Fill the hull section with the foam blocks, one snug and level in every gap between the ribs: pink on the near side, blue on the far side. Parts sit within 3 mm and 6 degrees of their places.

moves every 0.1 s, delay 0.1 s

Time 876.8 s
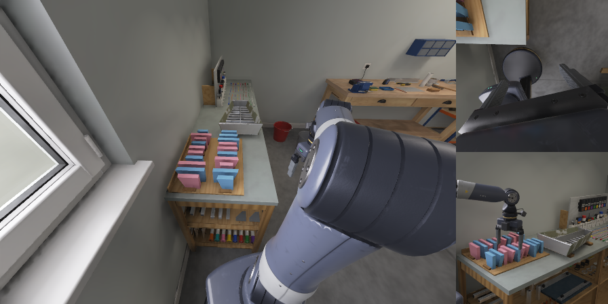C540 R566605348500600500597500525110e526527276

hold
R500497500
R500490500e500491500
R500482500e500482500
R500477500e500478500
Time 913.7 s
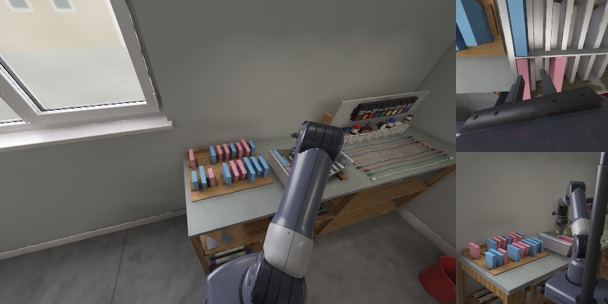C540 R586653402502600497584500554035e554559333

R439500509497464497500
R440499509497464496500
R439499510498464496500
R439499511499464496500
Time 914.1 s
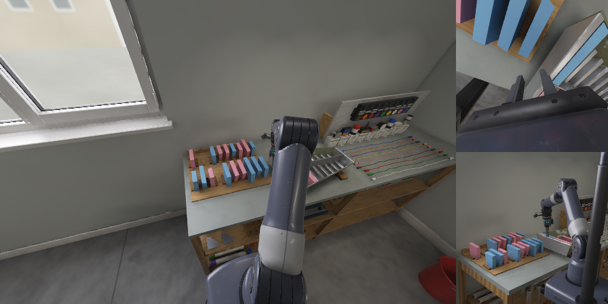C540 R559653407510599495543500590035e539556335

R440499511499464496500
R439499511499463496500
R440500511500464496500
R440500512502464496500
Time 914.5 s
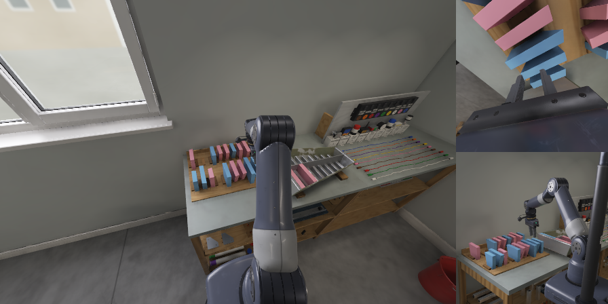C540 R532653412518598501488501599035e524555336

R438499512502464496500
R438499512502464496500
R438499513503464497500
R438499513504463497500
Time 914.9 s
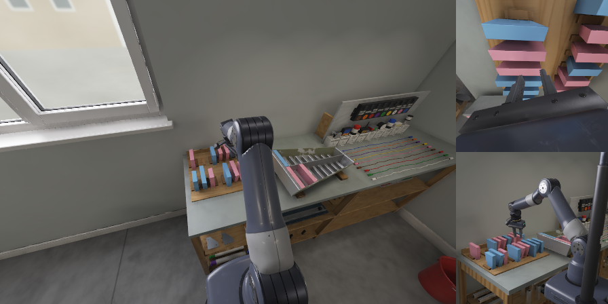C540 R505653418520597514438501579035e511556336

R436498512505463498500
R438498512505464498500
R438499512504464499500
R436499512504464500500
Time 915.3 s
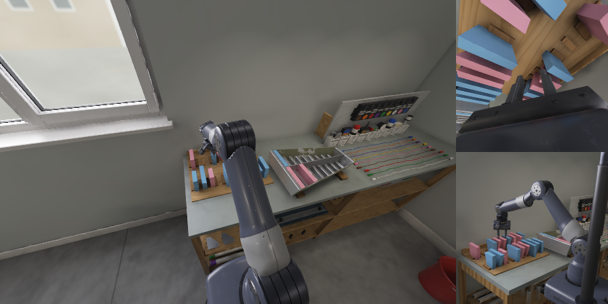C540 R477653424512595529406501533035e499559336

R435499512505464500500
R438500511505468501500
R444504510504476501500
R456508507502485501500
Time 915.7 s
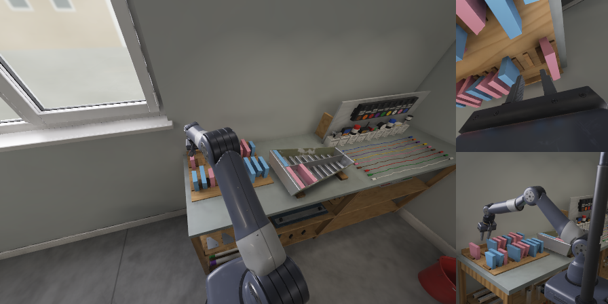C540 R449653430495593537401501484035e490566337

R472512504501493501500
R487512502
R497507501
R501501500500500501500
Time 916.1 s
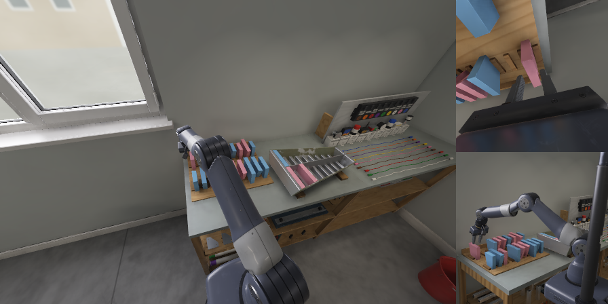C540 R438659432491592537403501474035e484575340

hold
hold
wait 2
R502499499
R503499499
